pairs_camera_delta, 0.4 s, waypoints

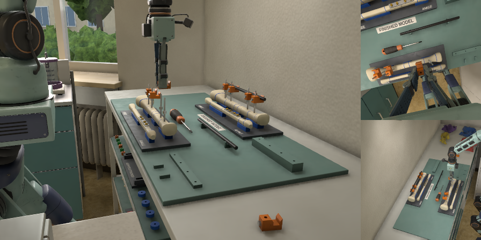R -57 -119 980, 0 96 29, 31 27 -91, 17. Base. Camera 357, 0 -96 -29

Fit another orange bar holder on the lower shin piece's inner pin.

position x=-2 y=+4 z=+12 rotation rx=+0.5 ry=+0.1 rz=+0.0 grip=-8 | base forward=+0 left=+0 turn_left=+0.0
